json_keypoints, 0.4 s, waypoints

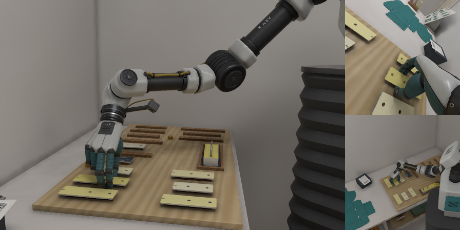R 505 -421 33, 2 1 -100, 79 62 2, 41, tips 15 19 124, 24 74 126, 6 75 126, -10 40 66, -21 39 60. Base. Camera 907 210 341, -68 -71 -20, -72 69 2
{"arm": {"points": [502.7, -422.1, 152.9, 480.8, -439.6, 32.3, 528.5, -402.3, 33.5], "thumb": [15.2, 18.9, 124.5], "index": [23.6, 74.5, 125.6], "middle": [6.2, 74.7, 125.5], "ring": [-9.8, 40.3, 65.9], "little": [-21.5, 38.9, 59.9]}, "base": [0.0, 0.0, 0.000]}

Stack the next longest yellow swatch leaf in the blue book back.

{"arm": {"points": [502.6, -422.2, 152.9, 487.5, -434.5, 32.5, 521.6, -407.7, 33.3], "thumb": [16.1, 33.2, 121.7], "index": [22.8, 67.4, 124.8], "middle": [6.2, 67.7, 123.8], "ring": [-9.8, 40.3, 63.9], "little": [-21.5, 38.9, 57.9]}, "base": [0.2, 0.0, 0.000]}
